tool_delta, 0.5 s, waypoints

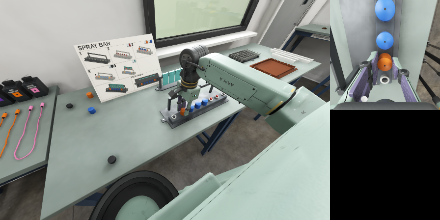R 91 394 356, 0 100 1, 49 1 -87, 28. Base. Camera 453, 0 74 67, 100 0 0

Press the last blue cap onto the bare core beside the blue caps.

R500500500500500500511 B500500500
